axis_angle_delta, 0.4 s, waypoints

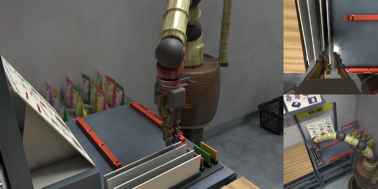R 758 -63 126, -1 0 -100, -73 -68 1, 17. Base. Camera 1493 -22 600, -90 -15 -40, -15 99 -3

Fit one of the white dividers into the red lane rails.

position: 0.5 -0.5 -3.5
base: 0.0 0.0 0.0
